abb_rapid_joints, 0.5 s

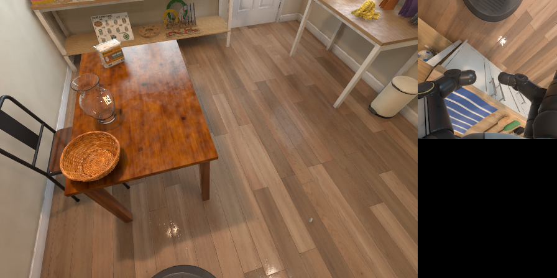R joints 0 0 13 140 5 41 -106, 416 100 1047, -3 5 -100, -42 90 6, 36, tips 0 -31 158, 30 124 157, 0 28 160, -30 125 157. Torso joints 510. Base. Head 150 55. Camera -122 239 1651, -50 29 -82, 50 87 0
MoveAbsJ [0.1,0.4,13.3,139.8,5.1,41.0,-105.9], vmax, fine, tool0;
g_MoveTo 36.1;
Set_thumb [0.0,-31.0,157.6];
Set_index [30.3,124.4,157.3];
Set_middle [0.0,28.4,160.1];
Set_ring [-30.3,124.8,156.9];
Set_torso [510.3];
Set_base [0.0,0.0,0.0];
Set_head [150.1,55.0];

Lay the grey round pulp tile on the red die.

MoveAbsJ [0.2,0.3,13.2,139.8,5.2,41.0,-106.0], vmax, fine, tool0;
g_MoveTo 36.4;
Set_index [30.3,124.7,157.1];
Set_middle [0.0,28.8,160.0];
Set_ring [-30.3,124.1,157.5];
Set_base [0.0,0.0,17.4];
